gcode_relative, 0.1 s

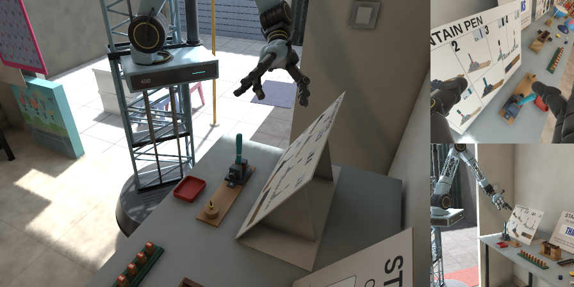R 579 262 260, 75 -33 -57, -22 -94 24, 106, tips 0 -70 176, 30 119 162, 0 60 178, -30 119 162. Camera 1247 -182 638, -77 28 -57, 36 93 -2

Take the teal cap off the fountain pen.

G91 G1 X-0.9 Y-17.8 Z-8.4 A0.7 B3.5 C1.3 S88.8
M100 (thumb) 0.0 3.2 0.0
M100 (middle) 0.0 -3.3 -0.1
